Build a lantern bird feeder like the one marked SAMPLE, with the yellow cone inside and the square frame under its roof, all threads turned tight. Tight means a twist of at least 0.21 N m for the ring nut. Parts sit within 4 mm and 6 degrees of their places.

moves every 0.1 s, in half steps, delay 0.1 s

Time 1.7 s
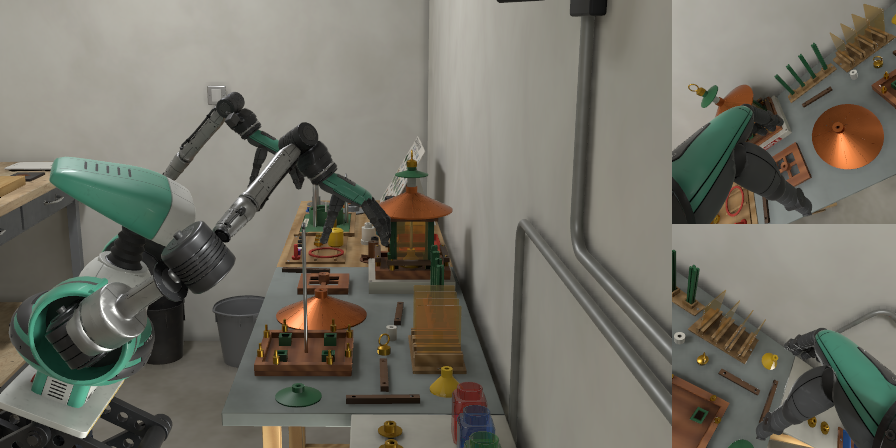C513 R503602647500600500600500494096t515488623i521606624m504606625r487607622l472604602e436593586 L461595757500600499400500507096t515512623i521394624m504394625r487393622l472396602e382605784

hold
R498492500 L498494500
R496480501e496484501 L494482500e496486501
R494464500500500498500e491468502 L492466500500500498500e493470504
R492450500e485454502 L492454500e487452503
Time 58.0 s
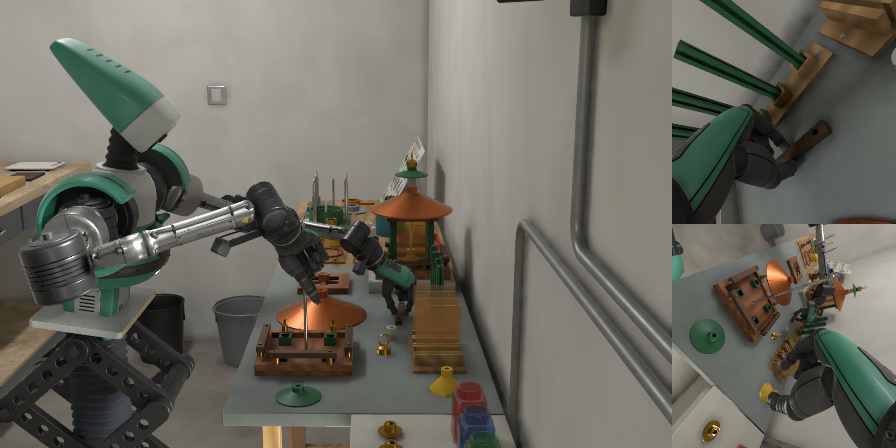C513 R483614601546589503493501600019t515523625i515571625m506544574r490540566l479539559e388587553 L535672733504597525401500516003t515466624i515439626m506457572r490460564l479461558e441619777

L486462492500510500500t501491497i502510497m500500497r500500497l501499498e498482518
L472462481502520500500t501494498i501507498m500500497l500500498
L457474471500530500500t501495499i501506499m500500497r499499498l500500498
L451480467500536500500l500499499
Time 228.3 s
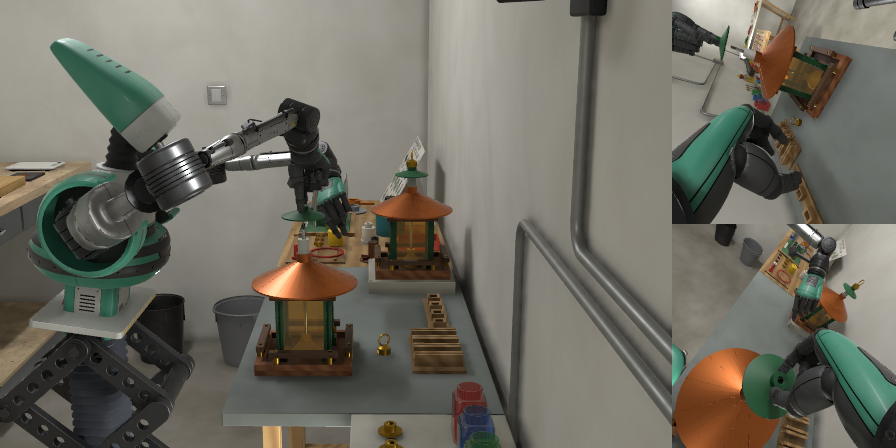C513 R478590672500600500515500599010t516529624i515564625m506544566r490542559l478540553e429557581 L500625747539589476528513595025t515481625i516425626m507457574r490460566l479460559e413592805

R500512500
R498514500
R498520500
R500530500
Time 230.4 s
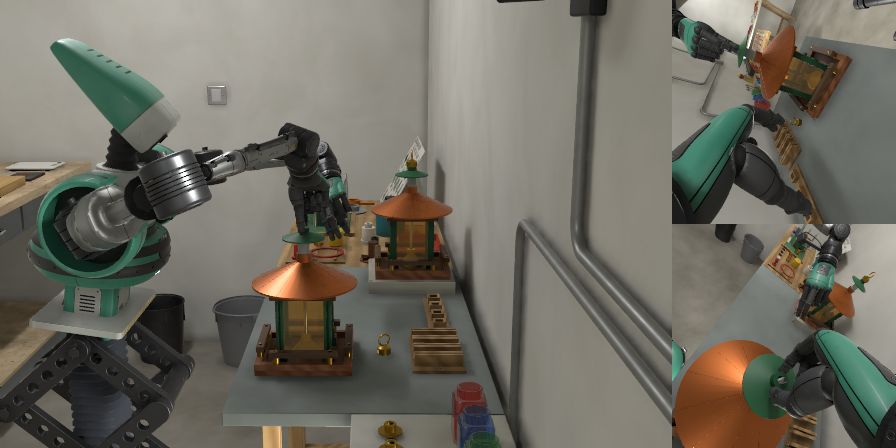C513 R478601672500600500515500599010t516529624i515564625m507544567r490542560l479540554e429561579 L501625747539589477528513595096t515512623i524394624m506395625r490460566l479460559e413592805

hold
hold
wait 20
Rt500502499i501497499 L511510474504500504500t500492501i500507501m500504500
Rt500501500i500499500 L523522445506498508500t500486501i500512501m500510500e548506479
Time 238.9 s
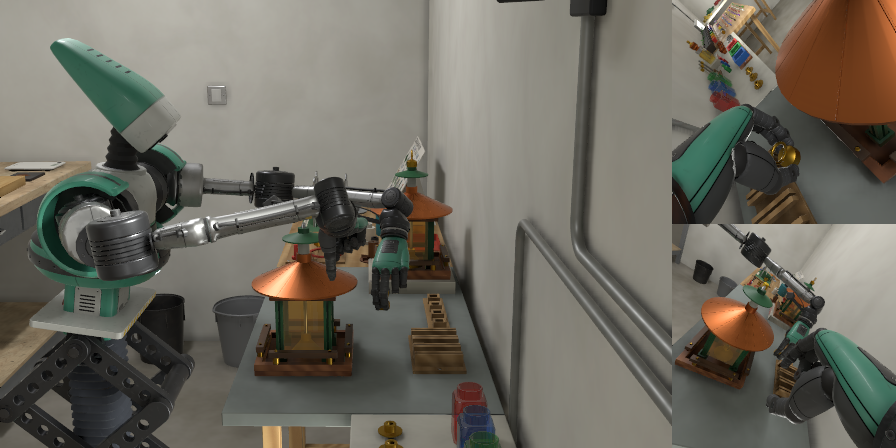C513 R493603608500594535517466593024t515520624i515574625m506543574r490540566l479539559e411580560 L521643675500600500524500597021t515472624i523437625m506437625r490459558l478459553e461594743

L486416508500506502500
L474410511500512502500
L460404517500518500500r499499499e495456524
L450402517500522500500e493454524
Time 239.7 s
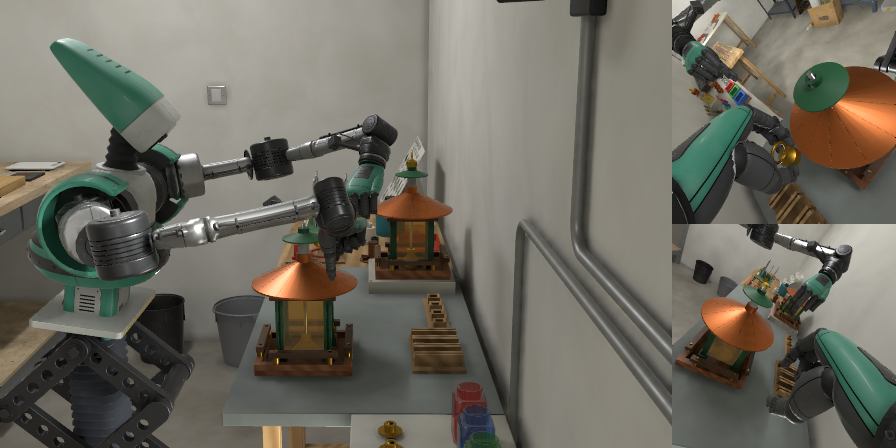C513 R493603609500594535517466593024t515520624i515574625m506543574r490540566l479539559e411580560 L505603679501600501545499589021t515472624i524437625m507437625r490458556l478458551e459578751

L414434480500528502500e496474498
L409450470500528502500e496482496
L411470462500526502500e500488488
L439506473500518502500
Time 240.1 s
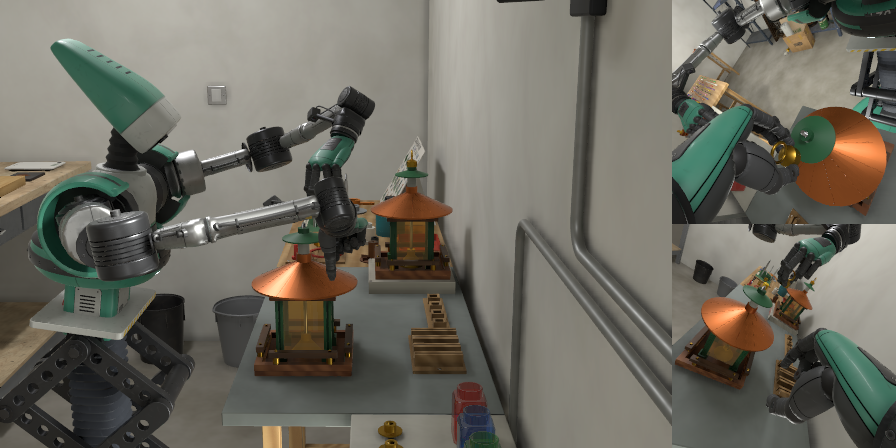C513 R493603608500594535517466593024t515520624i515574625m506543574r490540566l479539559e411580560 L487589675500600500563500578021t515472624i524437625m507437625r490458556l478458551e458572751

L472536485
L494532496500502502500
hold
hold
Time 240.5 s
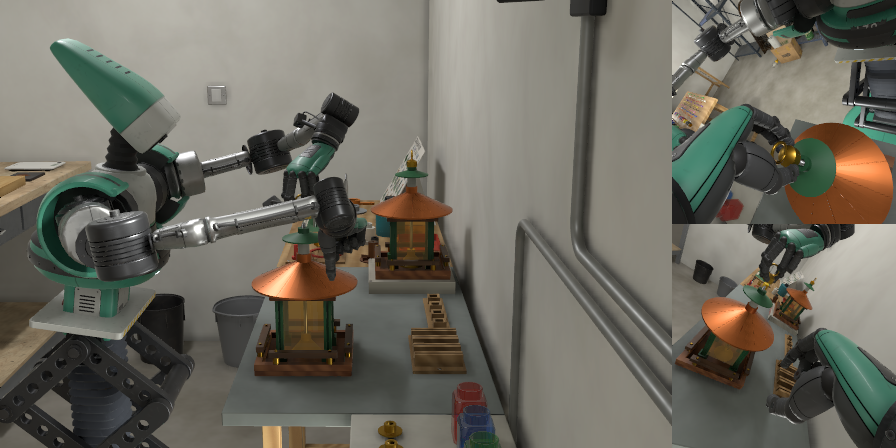C513 R493603608500594535517466593024t515520624i515574625m506543574r490540566l479539559e411580560 L479593671500600501569500572021t515472624i524437625m507437625r490458556l478458551e458574751

L498500500
hold
L502506502498500500500
L502512502498500502500
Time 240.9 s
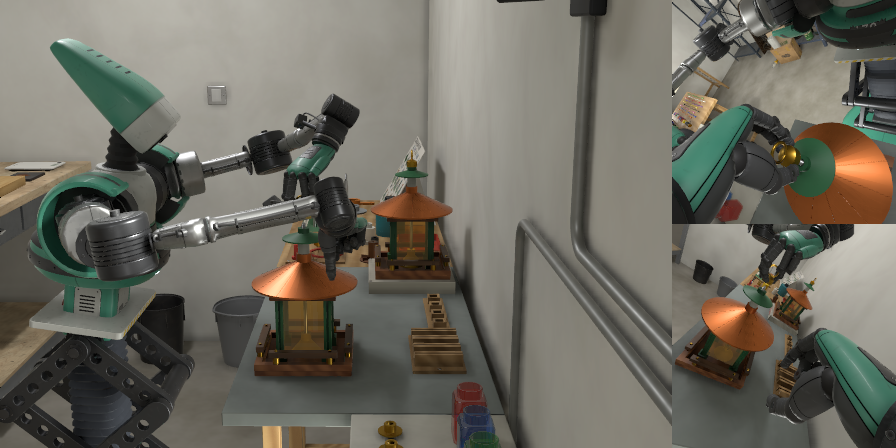C513 R493603608500594535517466593024t515520624i515574625m506543574r490540566l479539559e411580560 L478593671499600501569500572021t515472624i524437625m507437625r490458556l478458551e458574752

L502514502
L500512500
L500512500
L500512500
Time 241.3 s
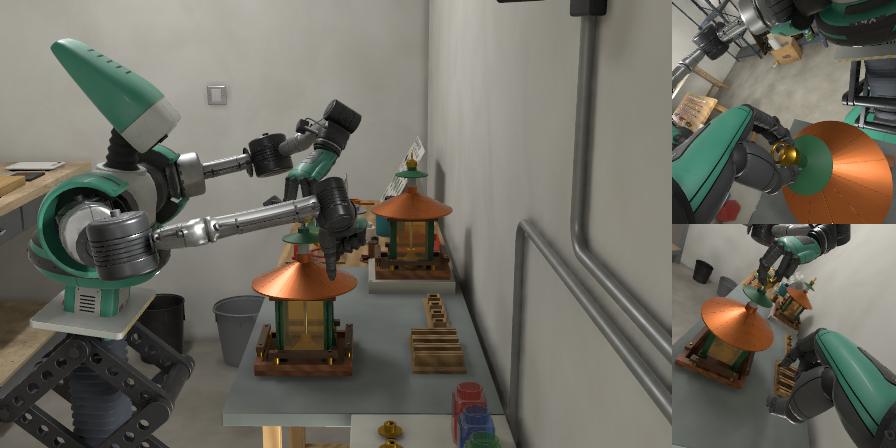C513 R493603608500594535517466593024t515520624i515574625m506543574r490540566l479539559e411580560 L479596671498600500569501572021t515472624i524437625m507437625r490458556l478458551e459576752

L500508500
hold
L498500500
hold
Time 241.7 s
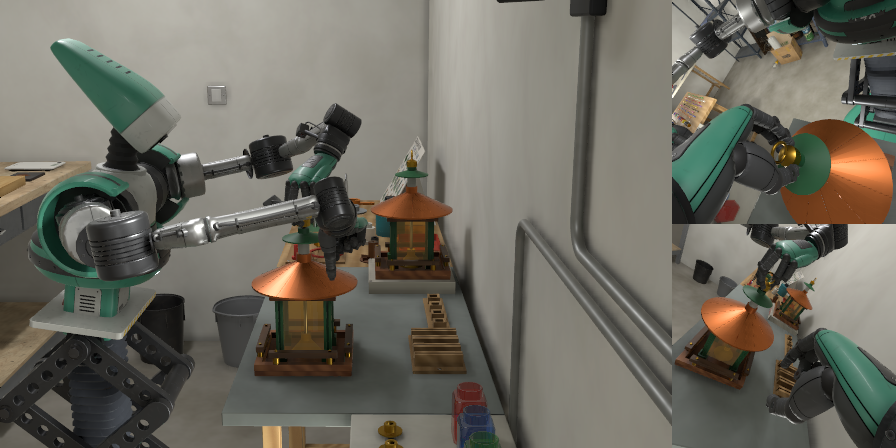C513 R493603609500594535517466593024t515520624i515574625m506543574r490540566l479539559e411580560 L479598671499600500569501572020t515472624i524437625m507437625r490458556l478458551e459577753

L498500500500506500500
L500500500500540500500
L500500500498576500500e510494428
L500500500498580500500e504484430
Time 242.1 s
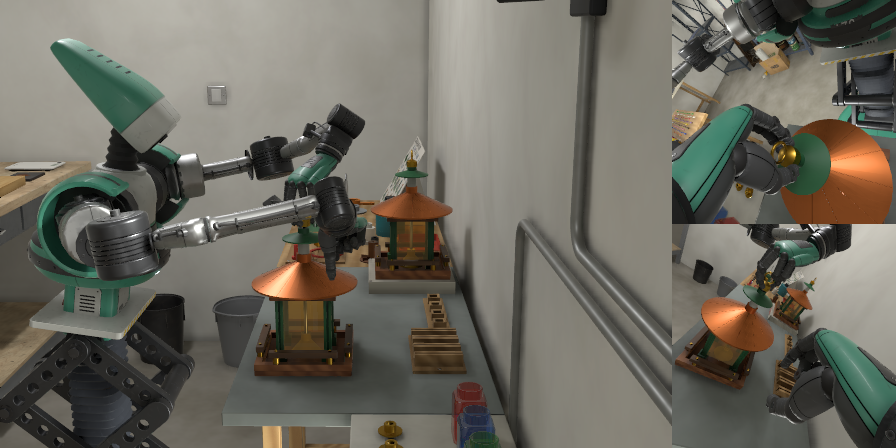C513 R493603609500594534517466593024t515520624i515574625m506543574r490540566l479539559e411580560 L479598671498600499582502557020t515472624i524437625m506437625r490458556l478458551e459578749

L500500500500568498500e497464440
L498500500500562498500e489440448
Re500502500 L498500500500556500500e475418453
L498500500500548500500e465406451
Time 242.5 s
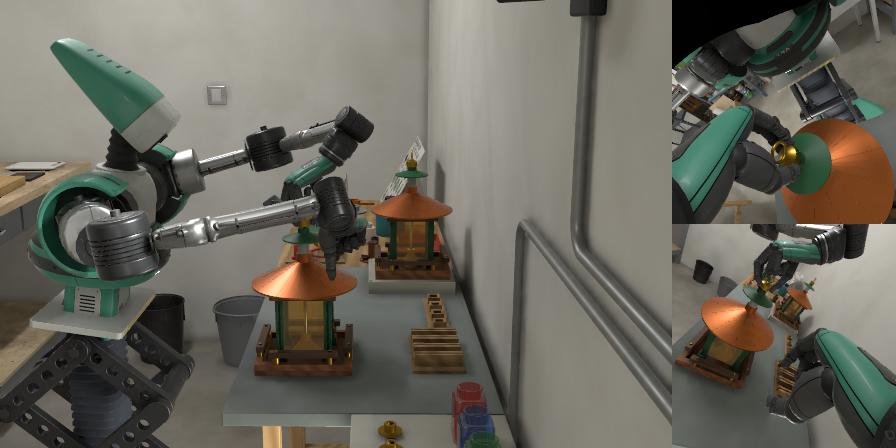C513 R493603608500594535517466593024t515520624i515574625m506543574r490540566l479539559e411580560 L479598671499600499600502508020t516472624i524437625m506438625r490458556l478458551e459570736

L498502500500544500500e451404443
L498502502500544500500e445418435
L498502504498534498500t500494498i499503499m500501499e461448453
L498502504498518498500t500499500i500501500m500499500
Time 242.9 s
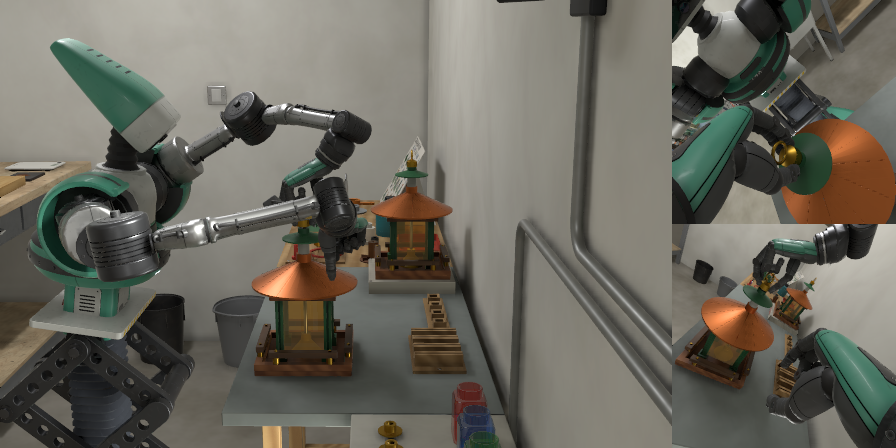C513 R493603608500594535517466593024t515520624i515574625m506543574r490540566l479539559e411581560 L479598671499600499597501476020t516472624i524437625m506439625r490458556l478458551e449551724

L500502504t500501500i500499500m500498500
Lt500501500i500498500m500497501
Lt500501500i500497500m500497501
Lt500502500i500497500m500497500
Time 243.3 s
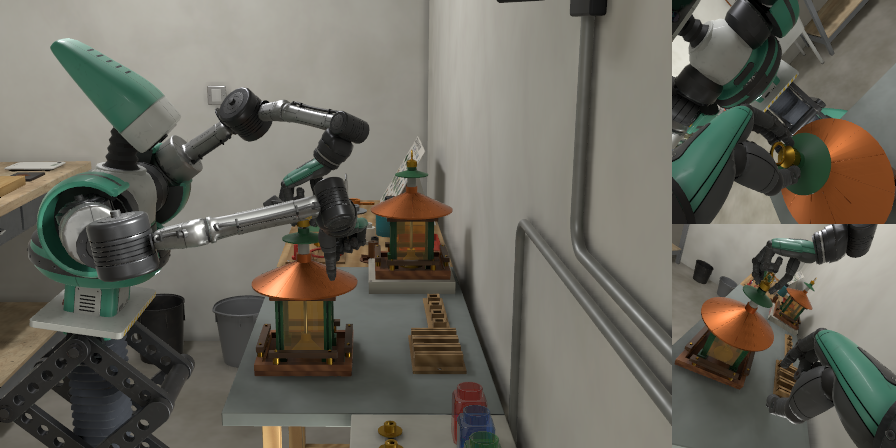C513 R493603609500594535517466593024t515520624i515574625m506543574r490540566l479539559e411581560 L479598672499600499596500471024t516475625i524435625m506436625r490458556l478458551e447548722

Lt500507500i500492500m500491500r500502502l500501501
Lt500508500i500491500m500490500r500502506l501502505
Lt500505500r500500505l500501504
Lr500500503l501502504
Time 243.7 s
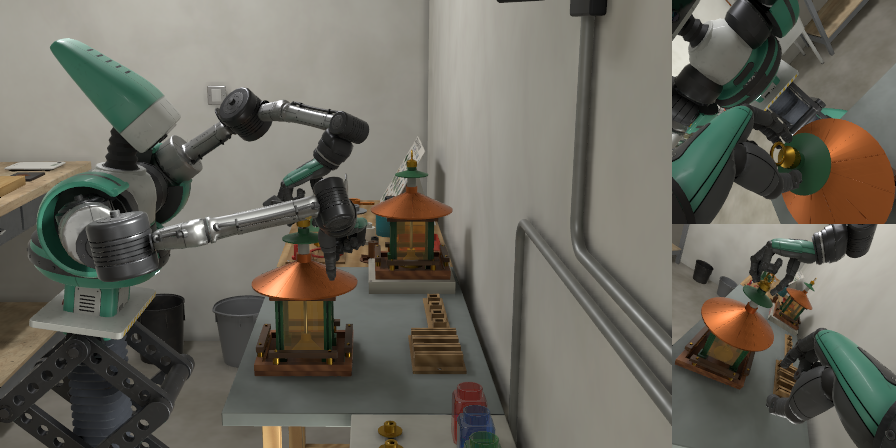C513 R493603608500594535517466593024t515520624i515574625m506543574r490540566l479539559e411581560 L479598672499600499596500471040t516481625i524427625m506427625r490460560l478460554e447548722

Lt499500500r500500502l501501504
Lr500500502l501501504
L502498498502480500500r500500502
L502498498502436502500r500500502
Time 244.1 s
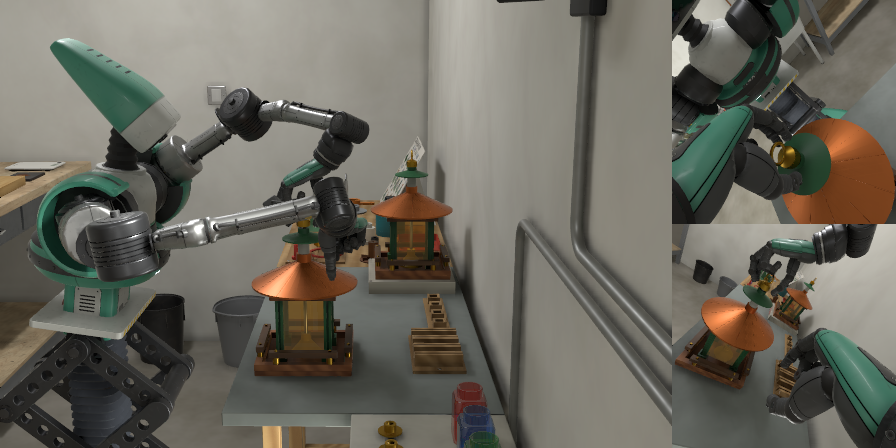C513 R493603608500594535517466593024t515520624i515574625m506543574r490540566l479539559e411581560 L479598672499600499596500473042t515482625i524425625m506425625r490459563l479461558e447548722

L500500500502402502500r500500502
L500500504500390500500e523524621
L498498504500390500500r500501501e513530628
L498496502500390500500e499532626
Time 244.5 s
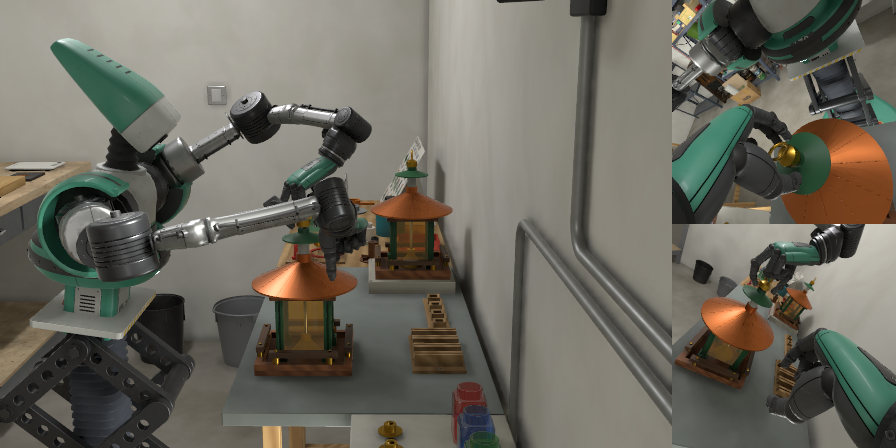C513 R493603608500594535517466593024t515520624i515574625m506543574r490540566l479539559e411581560 L479599671499600500591501542042t515482625i524425625m506425625r490459565l479461559e451552738

L498496500500388500500e487530618
L498496500500388500500e480530606
L500496500498388500500
L500496500498388498500
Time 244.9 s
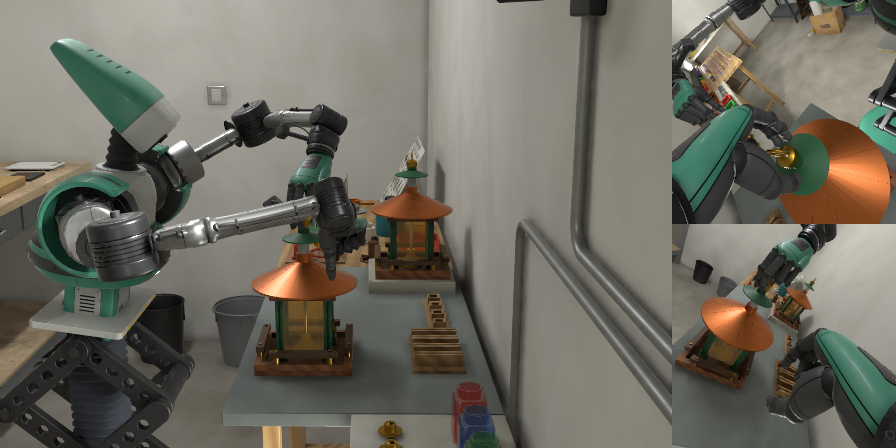C513 R493603608500594535517466592024t515520624i515574625m506543574r490540566l479539559e411581560 L479599671498600501530500596042t515482625i524425625m506425625r490460566l479461559e449558762

L496496500500390498500
L496498498500394500500e432416508
L498500498500396500500
L498500498502398498500e419394446
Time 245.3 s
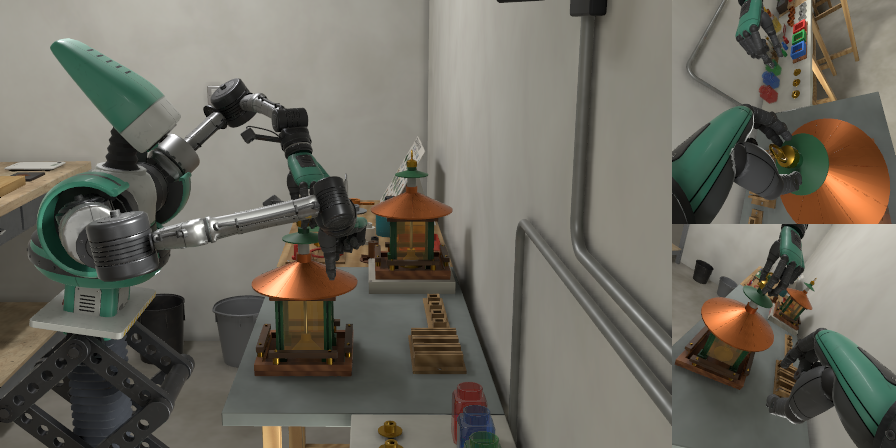C513 R493603609500594535517466593024t515520624i515574625m506543574r490540566l479539559e411581560 L479598671498600500451499587042t515482625i524425625m506425625r490460566l479461559e437546771

L498500500502398498500e430410426
L500498502502394498500e464446427
L502500502502390500500e504480428
L504498500502388500500e534502425
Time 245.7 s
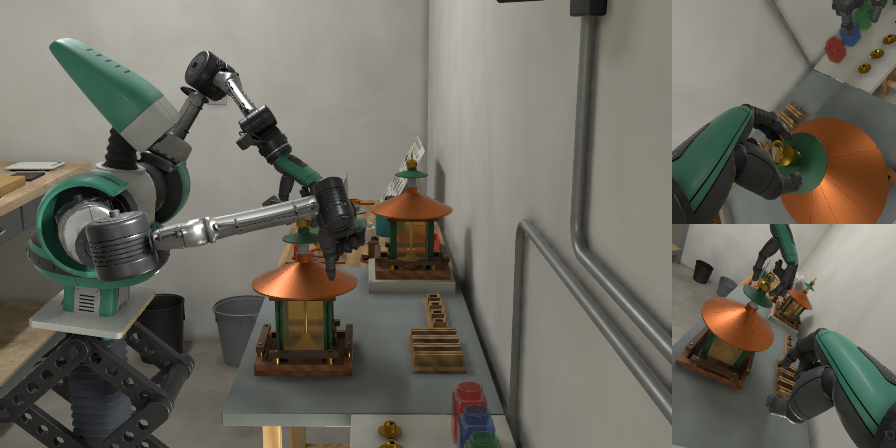C513 R492603608500594535517466593024t515520624i515574625m506543574r490540566l479539559e411580560 L479598672498600499404498527042t515482625i524425625m506425625r490460566l479461559e424528758

L502498498502390498500e552520421
L500498498504390498500e564536421
L500500500504390502500e558540415
L500500500504390502500
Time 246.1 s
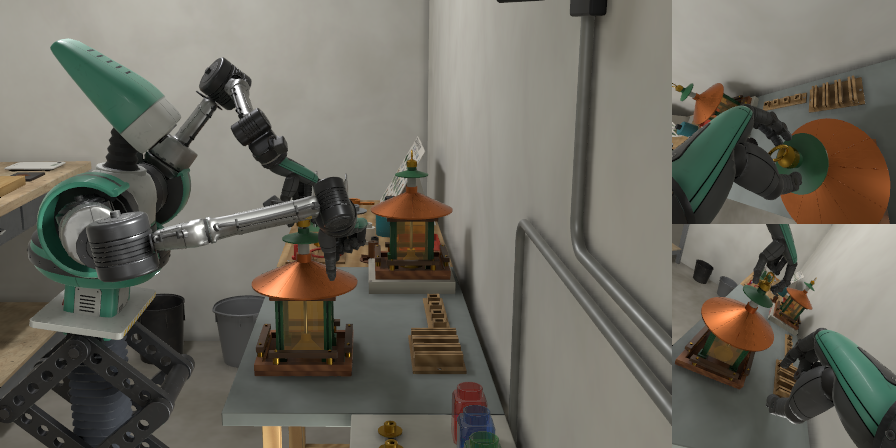C513 R493603608500594534517466593024t515520624i515574625m506543574r490540566l479539559e411581560 L479598671499600498415498447042t515482625i524425625m506425625r490460566l479461559e434532742

L498500500504390502500
L496498500502390502500e524536427
L498500502502390502500e519536436
L500504502504390502500e488514426
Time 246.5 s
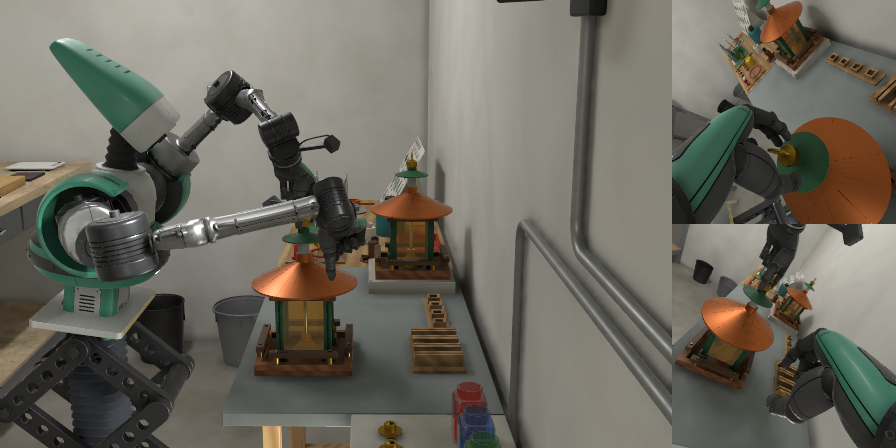C513 R492603608500594535517466593024t515520624i515574625m506543574r490540566l479539559e411581560 L479598671499600499483499401042t515482625i524425625m506425625r490460566l479461559e440539725

L500502500504402502500e464496423
L500496498500442500500e473494453
hold
L498498502500498500500
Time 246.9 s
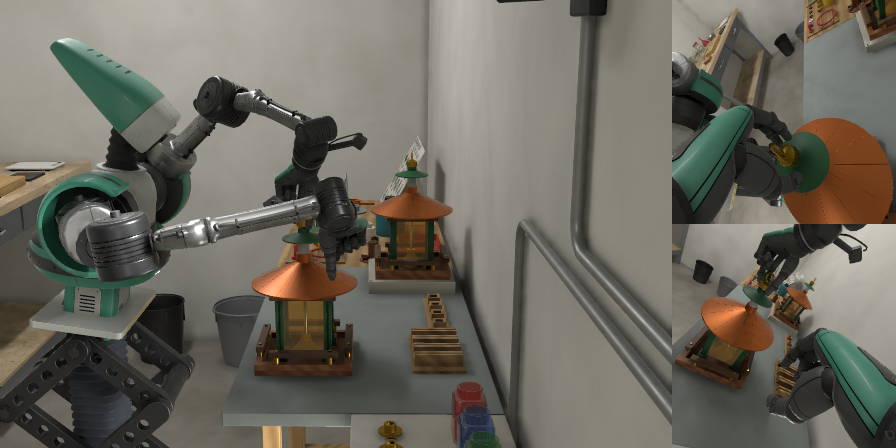C513 R493603608500594535517466593024t515520624i515574625m506543574r490540566l479539559e411581560 L479598671499600500539500408042t515482625i524425625m506425625r490460566l479461559e436540711

hold
L500500500
Lt500496500i500504500m500504500
Lt500494500i500505500m500505500
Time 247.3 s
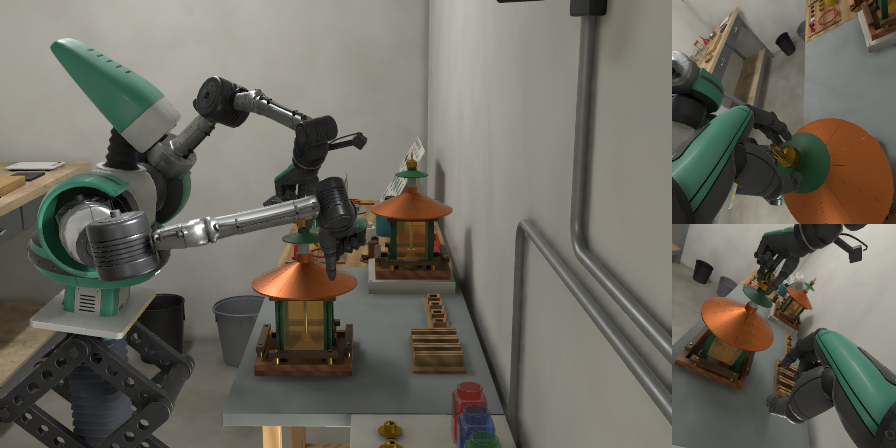C513 R493603608500594535517466593024t515520624i515574625m506543574r490540566l479539559e411581560 L479598671499600500540500408042t515482625i524425625m506425625r490460566l479461559e436540711

Lt500494500i500505500m500505500
Lt500495500i500505500m500505500
Lt500495500i500505500m500505500
Lt500495500i500505500m500505500
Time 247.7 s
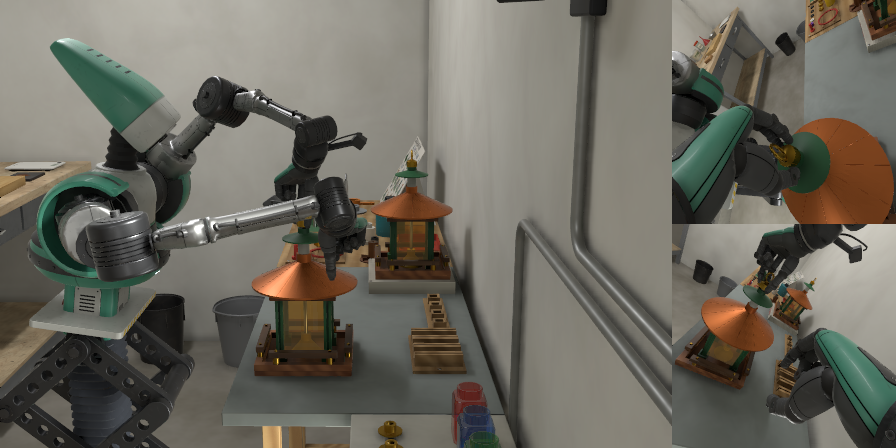C513 R493603608500594535517466593024t515520624i515574625m506543574r490540566l479539559e411581560 L479598671499600500539500408029t515475625i524432625m506432625r490460566l479461559e436540711

Lt500495500i500505500m500505500
Lt500495500i500501500m500505500
Lt500498499i499502499m500501499
Lt501493498i499504499m500502498r500500499l500500499
Lt501491497i499505499m500503498r500500497l501500497
Lt501493498i499504499
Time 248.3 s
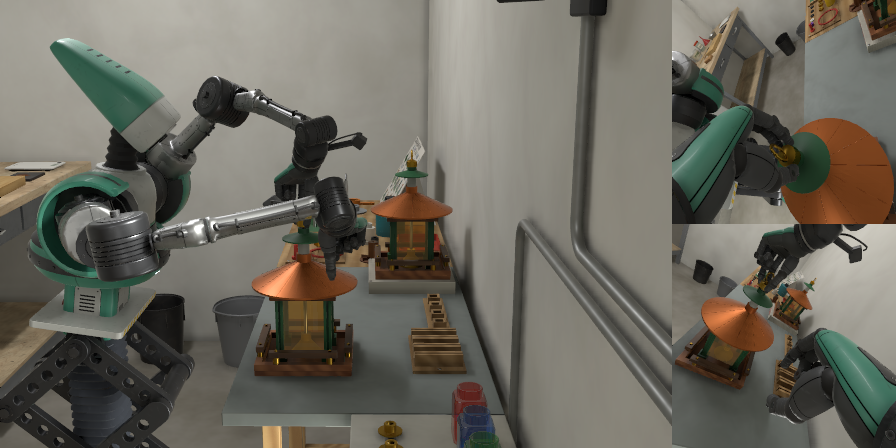C513 R493603608500594535517466593024t515520624i515574625m506543574r490540566l479539559e411581560 L479598671499600500539500408022t515471625i524435625m506435625r490460565l479461559e436540711

L500500500500510500500t500493498i499505499m500504499r500500497l501499497
L500500502498550500500r500500497l500500497e511494532
L498500502498590500500l500500498e527498567
L500500500498608498500t500492498r500499497l500500498e528500579
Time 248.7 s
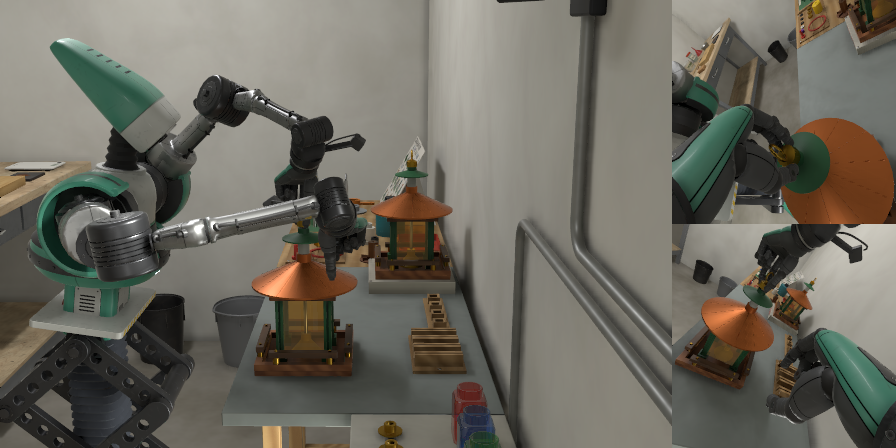C513 R493603608500594535517466593024t515520624i515574625m506543574r490540566l479539559e411581560 L479598671498600500524500403021t515471624i524435626m506436625r490460561l479461555e437539713

L500498500496610498500t500490498i499505499r500499497l500499498e502480572
L500498500498610498500m500504499
L498500500500608498500r500499498l500499498
L500500500498608500500i500506498
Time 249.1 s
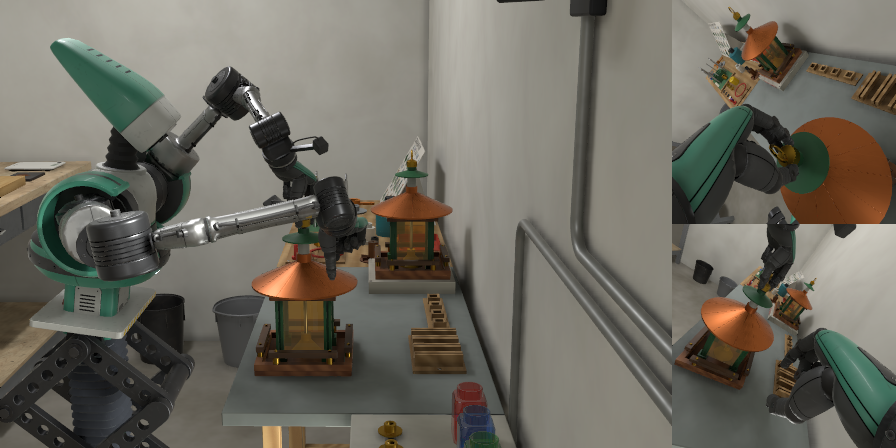C513 R493603609500594535517466593024t515520624i515574625m506543574r490540566l479539559e411580560 L479598672499600499445499417020t515471624i523435626m506436625r490459558l479460553e439536730

L500500500498610500500r500499499l500499499
L500500500498610498500
L498500500498608500500e506540604
L498500500500608500500r500499499l500499500
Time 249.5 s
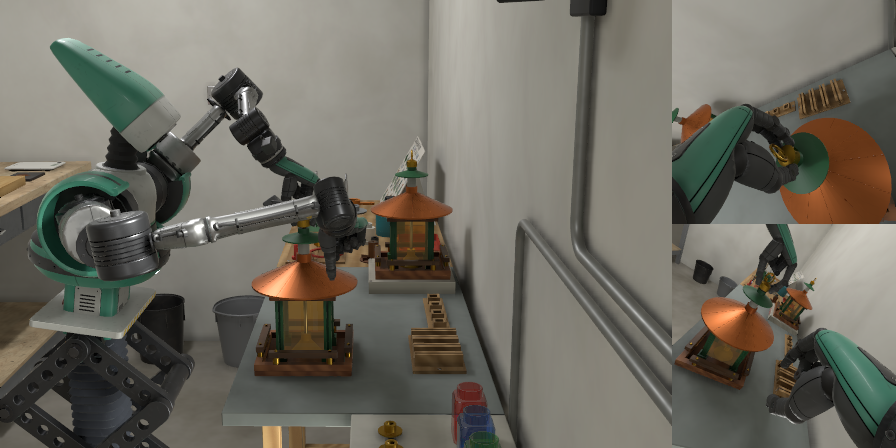C513 R493603609500594535517466593024t515520624i515574625m506543574r490540566l479539559e411580560 L479598672499600499401499485020t515471625i524436625m506436625r490458557l478459551e440540752

L500500498500610500500e508562586
L500500500498608500500
L498500500498606500500
L500500498498606500500e529584529
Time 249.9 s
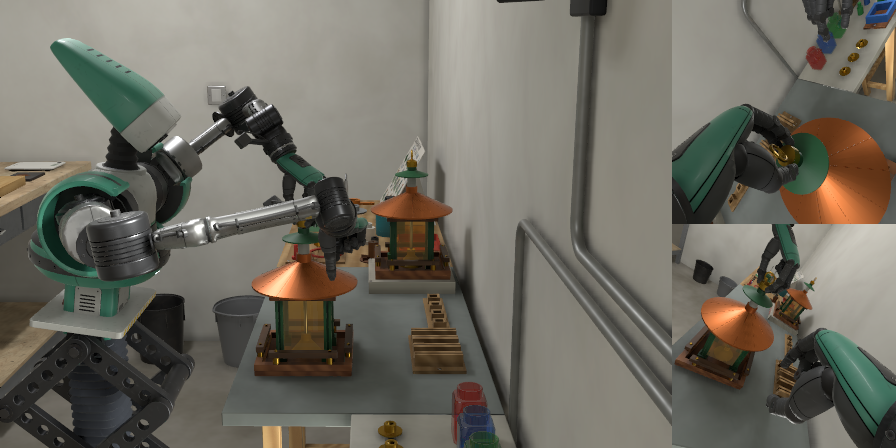C513 R493603609500594535517466593024t515520624i515574625m506543574r490540566l479539559e411581560 L479598672498600500421499562020t515471625i524436625m506436625r490458556l478458551e442553770

L500500500498606500500
L500500500498608498500
L500500498498610498500
L500500500498610500500
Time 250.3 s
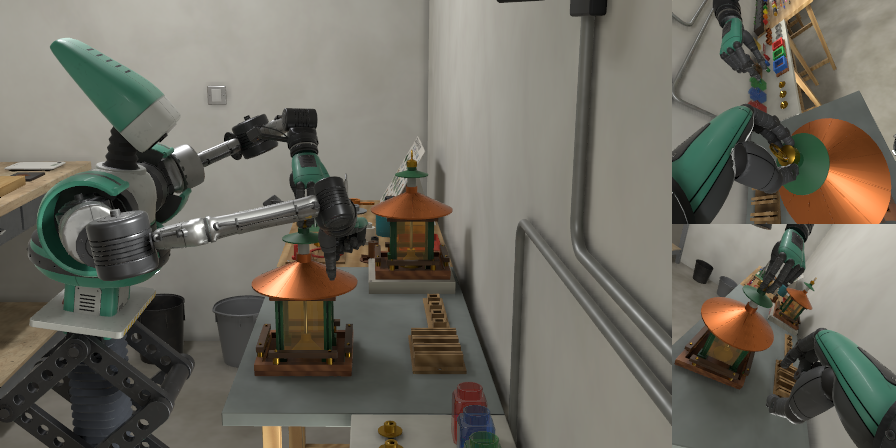C513 R493603608500594534517466593024t515520624i515574625m506543574r490540566l479539559e411580560 L479598671499600500489500599020t515471625i524436625m506436625r490458556l478458551e449569772

L498500500500612500500e540524415
L498500498500612498500
L498500498498610498500e524496399
L498500500500598500500
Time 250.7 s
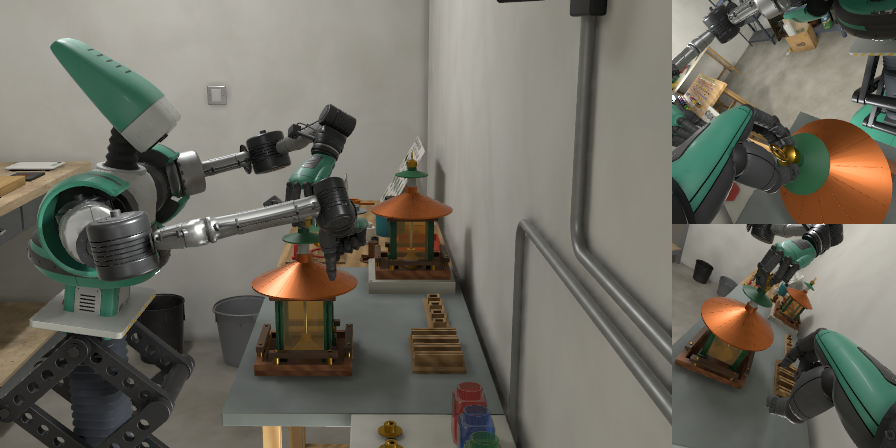C513 R493603608500594534517466593024t515520624i515574625m506543574r490540566l479539559e411580560 L479598671499600499566501575020t516471625i524436625m506436625r490458556l478458551e458576755

L500498500500584498500
L498500500500576498500e496464432
Re502500500 L498500500502564498500e481426446
L498500498502552498500e467406451
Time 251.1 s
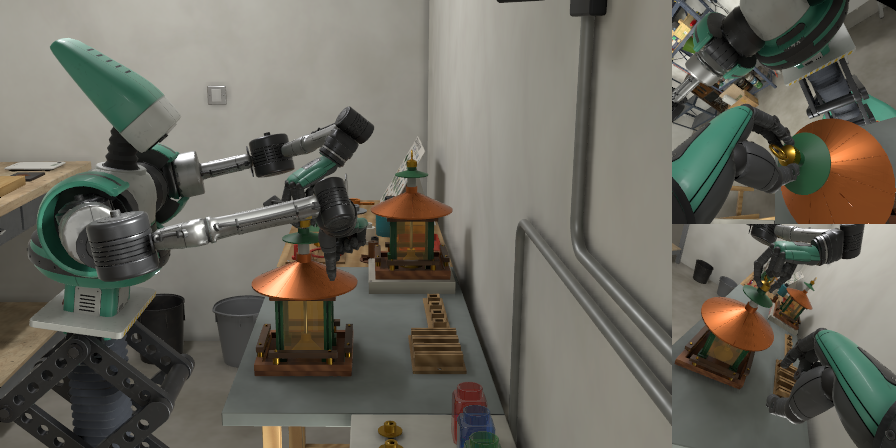C513 R493603608500594534517466593024t515520624i515574625m506543574r490540566l479539559e411580560 L479599671498600498598503518020t516471625i525436625m506437625r490458556l478458551e459572737

L498500498502546498500e455402443
L498500500500544498500e445408435
L498500502500540496500t498492498i499503499m500502499e449430445
L498500502500522496500t499498500i500501500m500501500
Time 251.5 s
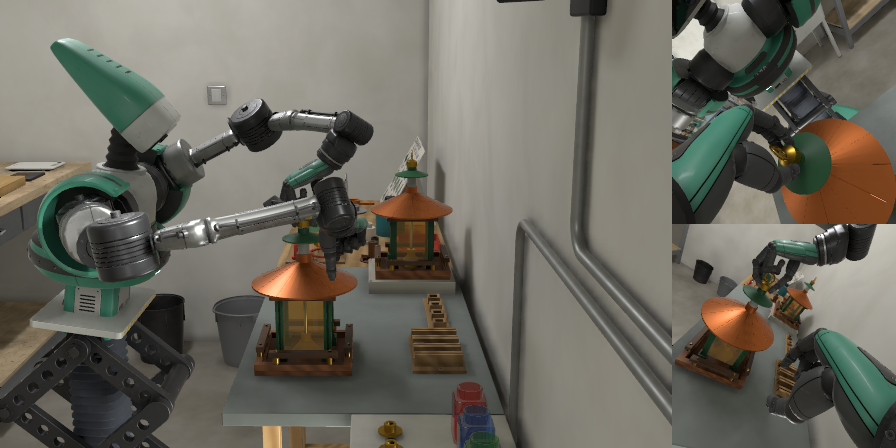C513 R493603609500594534517466593024t515520624i515574625m506543574r490540566l479539559e411581560 L479598671498600499598502481020t517471625i525436625m506437625r490458556l478458551e451552725

Lt500501500i500499500m500499500
Lt500501500i500499500m500498500
Lt500501500i500498500m500497500
Lt500502500i500497500m500497500
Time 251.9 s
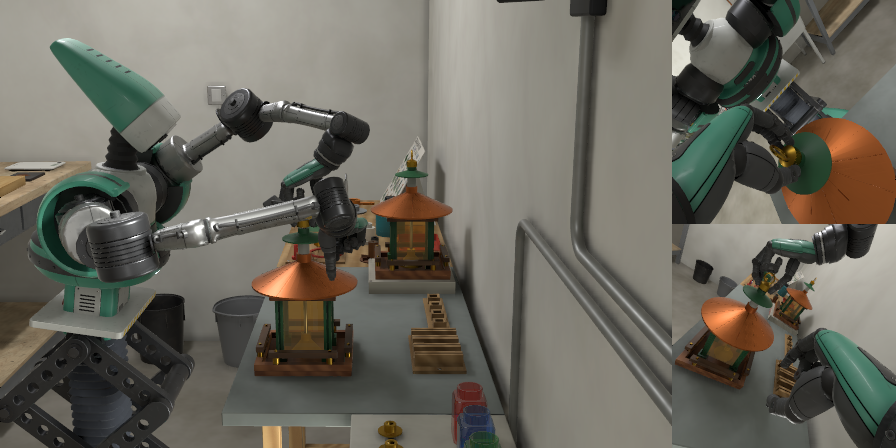C513 R493603608500594535517466593024t515520624i515574625m506543574r490540566l479539559e411581560 L479598671499600498596501471023t516474625i525435625m506436625r490458556l478458551e448548722

L500500502t500506499i500494500m500493500r500501502l500501501
Lt499508499i500491500m500490500r500501504l501502503
L500500502i499493500l501502506
L500500502500502500500t499503500r500501506l500500504
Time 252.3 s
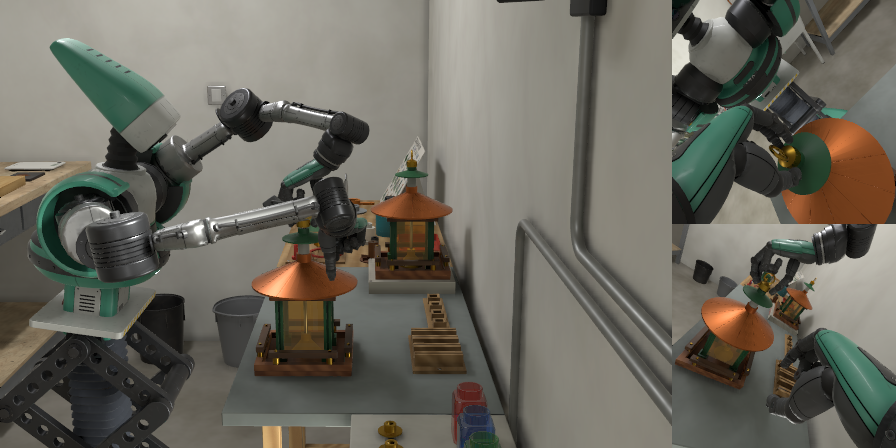C513 R493603608500594535517466593024t515520624i515574625m506543574r490540566l479539559e411581560 L479598671499600499596500472035t516479624i525428625m506429625r490459558l478459552e447548722

Ll500500502
Lr500501505l500500502
L500498498502488500500r500500502
L500498498502450502500r500500502
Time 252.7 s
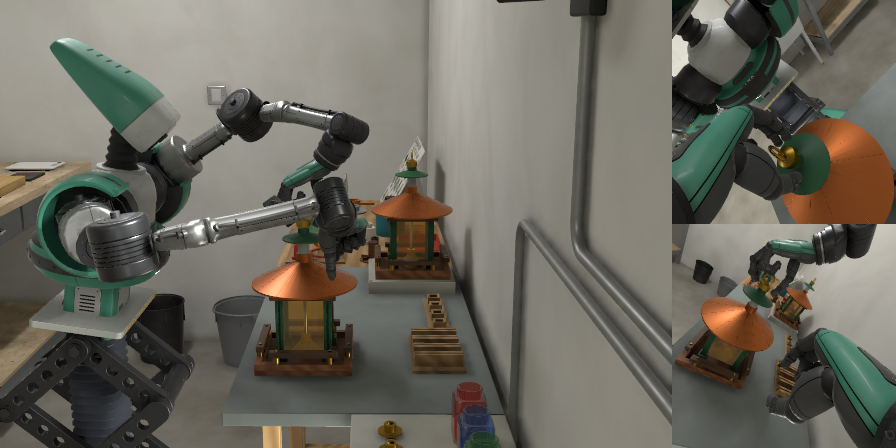C513 R493603608500594535517466593024t515520624i515574625m506543574r490540566l479539559e411581560 L479599672499600499596500471042t515482624i524425625m506425625r490460564l478460557e448548722

L500500498502410502500l500500501e524520583
L500500502500392500500e523522615
Re498494500 L500498504500388500500l501501501e513524626
L498496504500388500500l501501501e501526626
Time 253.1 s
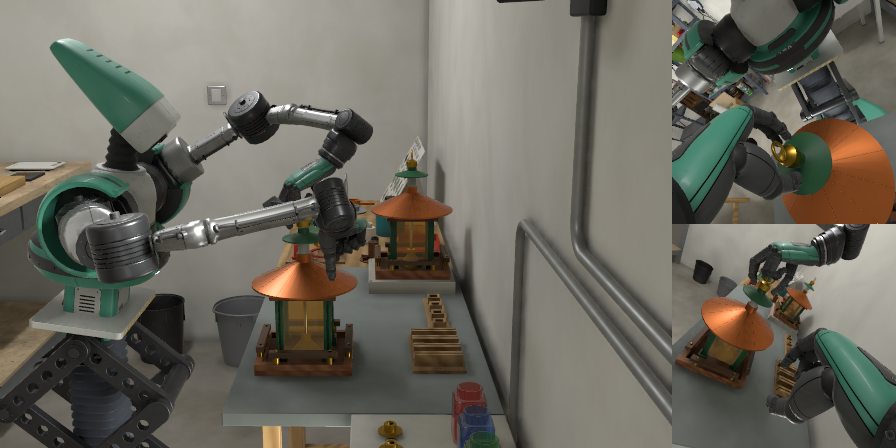C513 R493603608500594535517466592024t515520624i515574625m506543574r490540566l479539559e411581560 L479599671499600500596501526042t515482624i524425625m506424625r490460566l478460559e451552736

L498496502500388500500e491530620
L498498500500388500500e484534610
L500496500500388500500e470514593
L500496500498390500500
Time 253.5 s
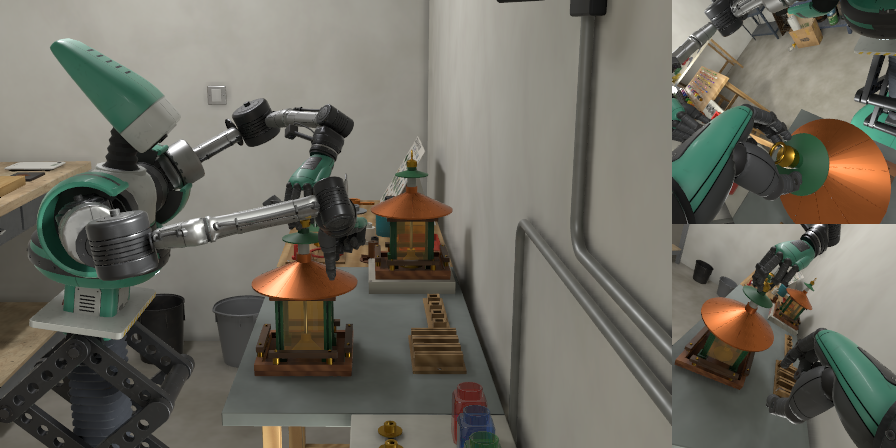C513 R493603608500594535517466592024t515520624i515574625m506543574r490540566l479539559e411580560 L479599671499600501545500589042t515482624i524424625m506424625r490460566l479461559e450558761

L498496500498390498500
L496498498500394498500e432418516
L496498498500398500500
L498500498500400500500e421396456
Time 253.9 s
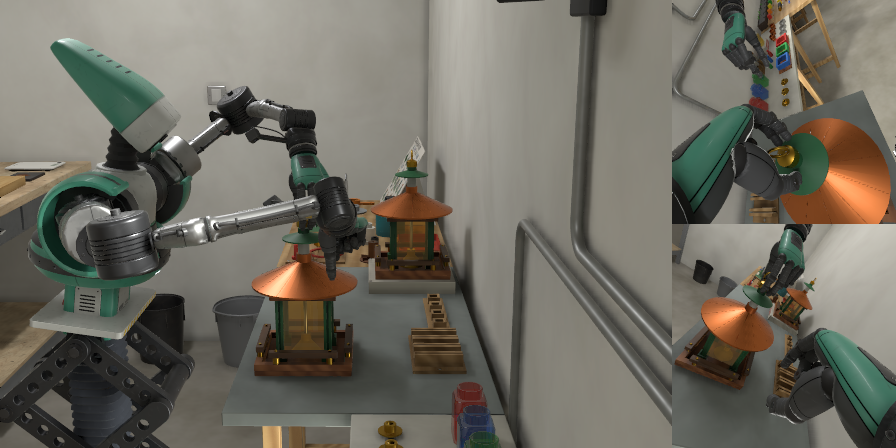C513 R493603609500594535517466593024t515520624i515574625m506543574r490540566l479539559e411580560 L479599671498600500466499594042t515482624i524424625m506424625r490460566l479461559e438548771

L500502500502398498500
L500500502504396498500e448430425
L500498502502392500500e492470432
L502498500502390498500e526496431
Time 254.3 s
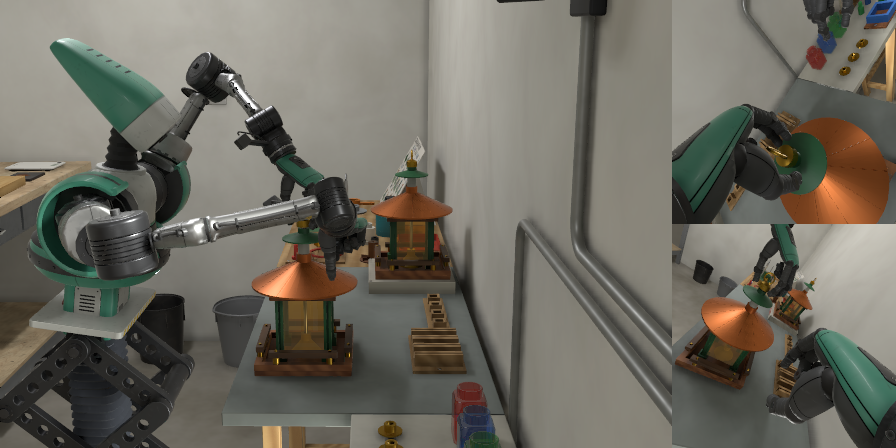C513 R492603608500594535517466593024t515520624i515574625m506543574r490540566l479539559e411580560 L479599671498600500410498544042t515482624i524424625m506424625r490460566l479461559e424529759

L504498500502388498500e546514425
L502498500502388500500e560530421
L500498500502390500500e564542419
L500500500504390502500
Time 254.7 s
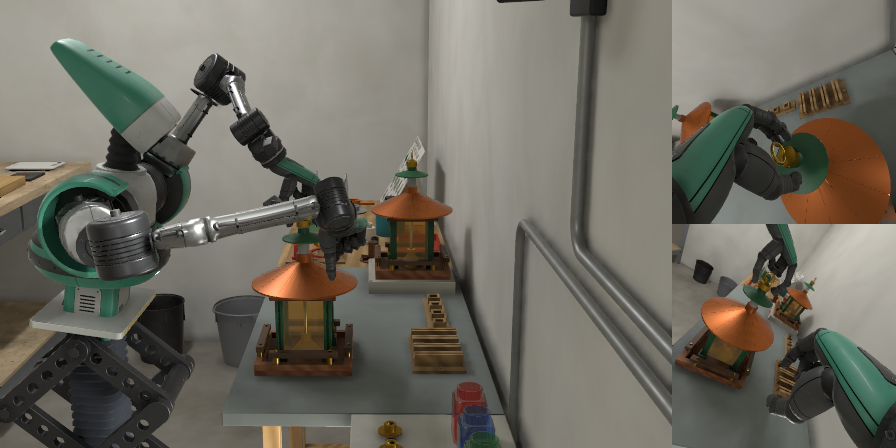C513 R493603609500594534517466593024t515520624i515574625m506543574r490540566l479539559e411580560 L479598672499600498407498463042t515482624i524424625m506424625r490460566l479461559e432531744

L498500500504390502500
L498498498504390502500e524534421
L498500500502390502500
L500504502502390502500e503524434
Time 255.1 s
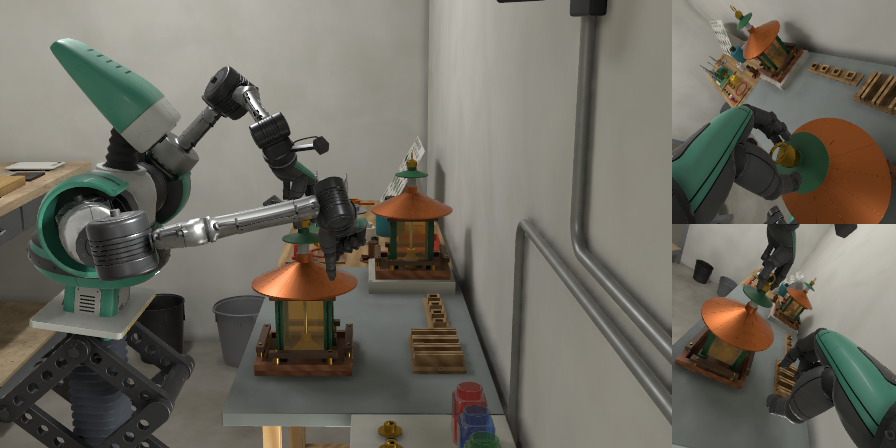C513 R493603608500594535517466593024t515520624i515574625m506543574r490540566l479539559e411580560 L479598671499600499465499406042t515482624i524424625m506424625r490460566l479461559e440538726

L500502502504392502500e472502423
L500496500502424502500e467494439
L498496498500470500500
hold
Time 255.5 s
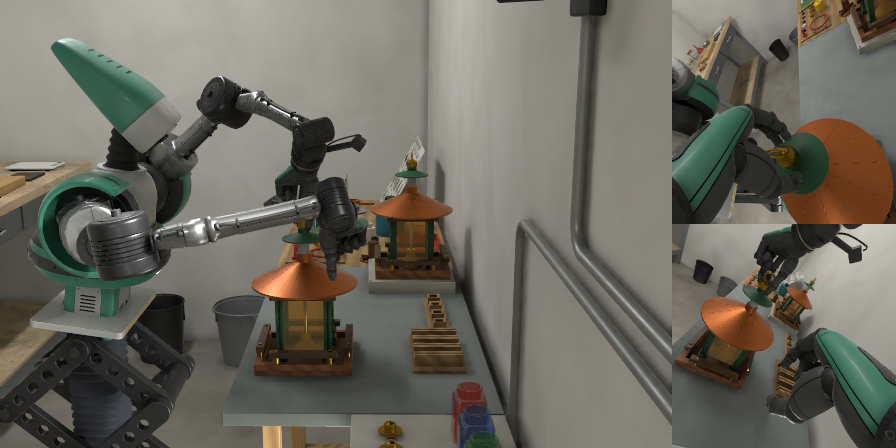C513 R493603608500594535517466593024t515520624i515574625m506543574r490540566l479539559e411580560 L480598672499600500537500407042t515482624i524424625m506424625r490460566l479461559e437540711

L500500502
hold
Lt500499500i500501500m500501500
Lt500495500i500505500m500505500
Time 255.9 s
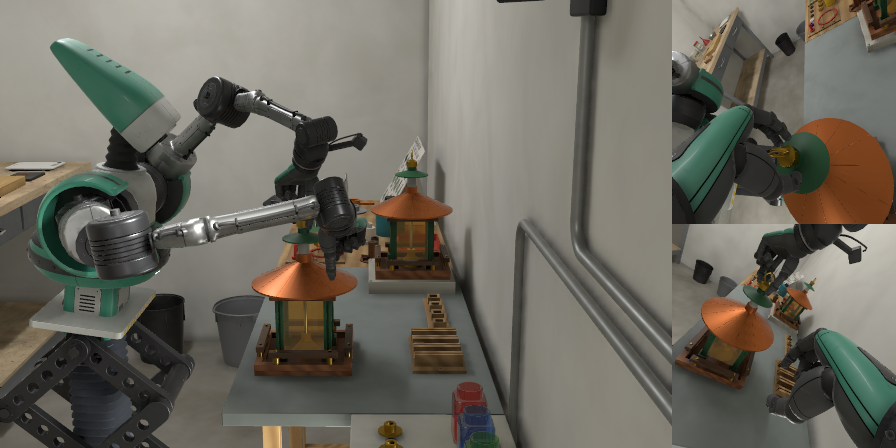C513 R493603609500594535517466593024t515520624i515574625m506543574r490540566l479539559e411580560 L479598672499600500539500408042t515482624i524424625m506424625r490460566l479461559e437540711

hold
Lt500495500i500505500m500505500
Lt500496500i500505500m500505500
Lt500496500i500505500m500505500
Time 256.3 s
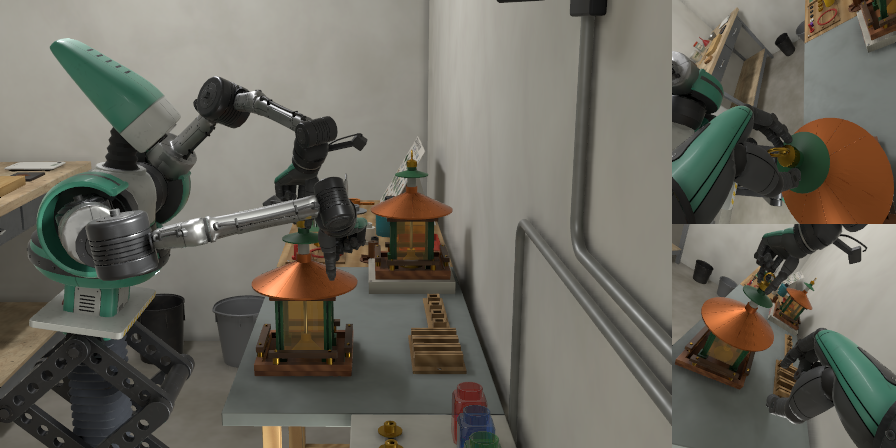C513 R493603608500594535517466593024t515520624i515574625m506543574r490540566l479539559e411580560 L479598671499600500539500408033t515477624i524429625m506429625r490460566l479461559e437540711

Lt500496500i500505500m500505500
Lt500496500i500505500m500505500
Lt500495500i500505500m500501500
Lt499500500i500501500m500501500
